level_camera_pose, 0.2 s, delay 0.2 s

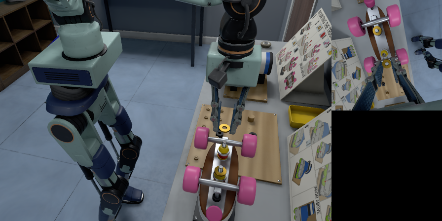R 119 401 443, 1 100 1, -96 0 27, 24. Base. Camera 684, -3 63 78, 100 4 0
R530600361501600501404500527024 B500500500

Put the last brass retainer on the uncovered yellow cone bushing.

R530604357501600500404501527000
